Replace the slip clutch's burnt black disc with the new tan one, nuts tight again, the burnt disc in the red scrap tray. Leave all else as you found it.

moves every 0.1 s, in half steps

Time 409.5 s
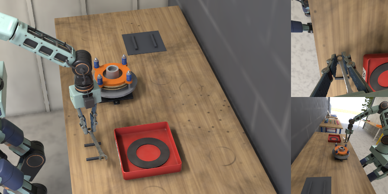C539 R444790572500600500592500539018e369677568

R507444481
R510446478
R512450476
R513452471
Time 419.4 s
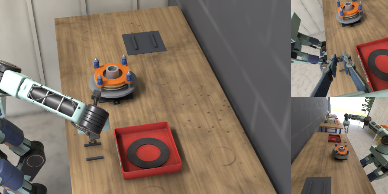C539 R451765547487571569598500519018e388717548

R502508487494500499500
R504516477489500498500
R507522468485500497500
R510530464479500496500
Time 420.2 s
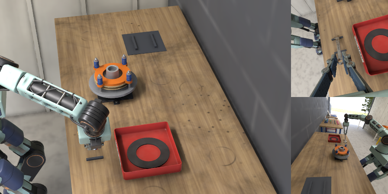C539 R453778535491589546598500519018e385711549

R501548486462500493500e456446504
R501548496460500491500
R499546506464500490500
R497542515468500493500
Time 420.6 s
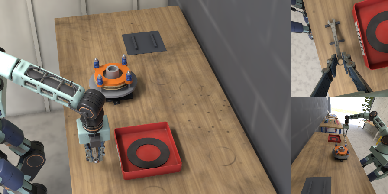C539 R453788534496598518598500519018e377699551

R497540519475500494500
R499534514481500495500
R497528509485500497500
R500520502491500497500
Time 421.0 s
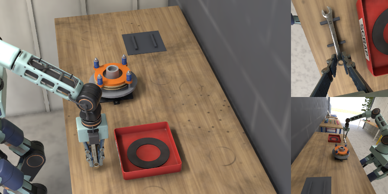C539 R452796536500600502598500519018e375692555

R500510500496500499500
R500504500498500500500
hold
R500500500
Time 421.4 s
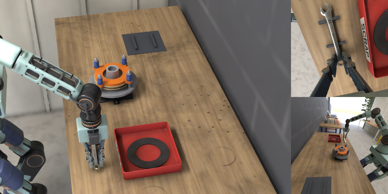C539 R453798536500600500598500519018e376692556

hold
hold
R500504500
R500508500
R500512500
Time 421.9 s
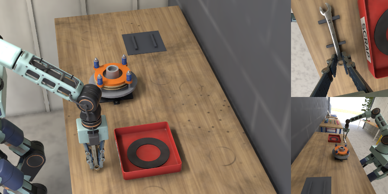C539 R453798536500600500598500519018e376692556

R500510500
hold
R500502500
hold
R500500500
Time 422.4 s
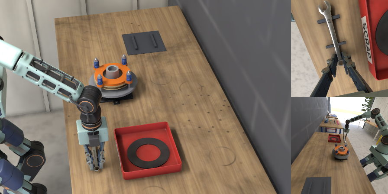C539 R453800536500600500598500519018e376692555

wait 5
R500500500500500500518
hold
hold
hold
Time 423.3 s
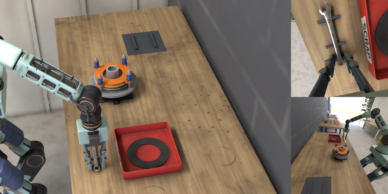C539 R453799536500600500598500519035e376692556

hold
hold
R500494500
R500484500
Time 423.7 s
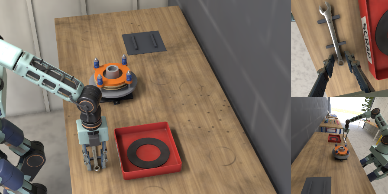C539 R453799536500600500598500519036e376692556

R500468500
R500458500500502500500
R500470502500516500500
R501484506500534500504
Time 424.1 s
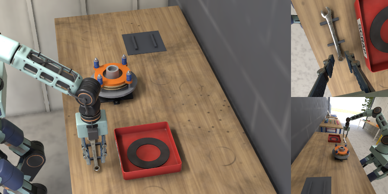C539 R453792536500600500599500514036e375689558

R498490511500558502500
R496486513500580502506
R497482515500590500500
R497482515500592500503
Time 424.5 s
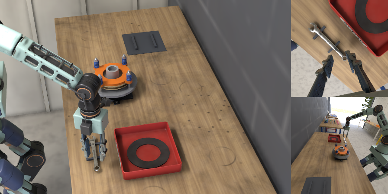C539 R452789539500600500592500460042e376684564

R497482517500594502500e505478530
R497484517500592502503e505480528
R495484515500592500500e506478532
R497482515500592500500e506478533
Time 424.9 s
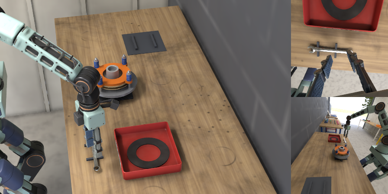C539 R451785543500600500544500410048e377678571

R497482517500594502500e506482533
R497484517500594502505e506482533
R495484515498592502500e506482533
R495482515498594500503e504484532
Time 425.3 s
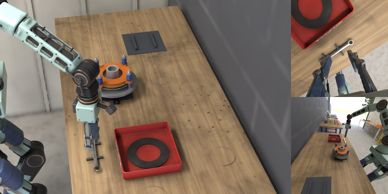C539 R450781546500600500474500403053e378674578

R497484515500592500500
R497484515500592500503
R497484517500590500500
R497482517500588500500
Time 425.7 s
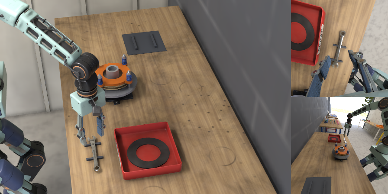C539 R450778550500600500417500444059e379671586

R498488511500568502500
R499492506500544502500
R501496504500522500500
hold
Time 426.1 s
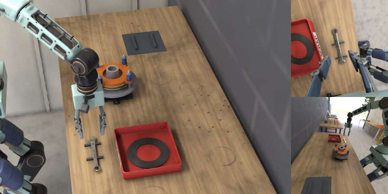C539 R449775552500600500403500478059e379670589

hold
hold
R500512500500500500494
R500526498500502500478
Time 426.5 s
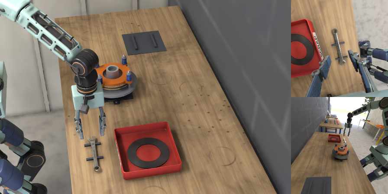C539 R449777552500600500402500478054e380670589

R502546498500504500500
R504560497500504500477
R504562497
R502556498500502500500e517520479
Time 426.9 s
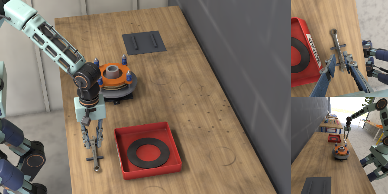C539 R450790551500600500402500480026e384674586

R500550500
R500542500
R500532500
R500520500
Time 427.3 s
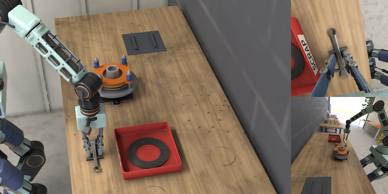C539 R450798551500600500402500481026e387677583

R500508500
hold
hold
R500500500
R500504500
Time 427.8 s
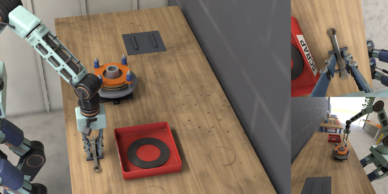C539 R450799551500600500402500481026e387677583

R500508500
R500510500
R500500500
hold
